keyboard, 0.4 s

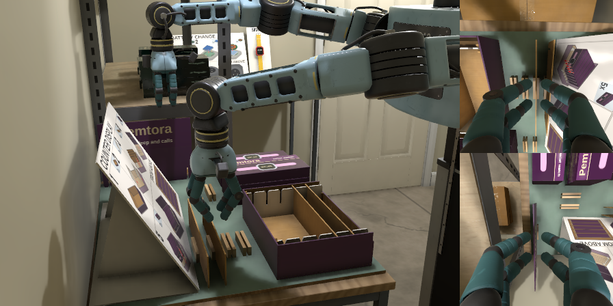R -178 284 1227, 0 100 0, 22 0 -97, 15, tips 19 -16 131, 19 15 130, -19 15 131, -19 -15 131. L -36 401 805, 1 100 1, -98 1 -22, 12, tips 19 14 131, 19 -14 131, -19 -14 131, -19 14 131. Base. Camera 525, -1 34 94, 100 2 0

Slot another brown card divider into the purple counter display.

L> f38 k1 j1 x6 thumb 0 -5 0 index 0 4 1 middle 0 4 1 ring 0 -4 1
